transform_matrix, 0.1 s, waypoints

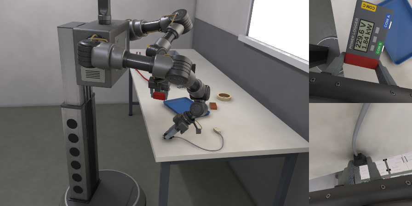R 411 -147 823, -67 -5 -74, 8 -100 0, 31. L 329 75 935, -2 39 -92, 100 -6 -4, 70. Base. Camera 522 -1374 1538, -14 90 -40, 99 17 4
right matrix: 0.739 0.084 -0.669 0.411 0.064 -0.996 -0.055 -0.147 -0.671 -0.003 -0.741 0.823; gripper: 0.031
left matrix: 0.072 0.997 -0.017 0.329 0.917 -0.059 0.394 0.075 0.392 -0.043 -0.919 0.935; gripper: 0.070
base: 0.000 0.000 0.000

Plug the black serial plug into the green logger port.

right matrix: 0.744 0.083 -0.663 0.411 0.058 -0.997 -0.059 -0.147 -0.665 0.005 -0.747 0.860; gripper: 0.000
left matrix: 0.066 0.998 -0.011 0.328 0.916 -0.056 0.398 0.068 0.397 -0.036 -0.917 0.934; gripper: 0.060
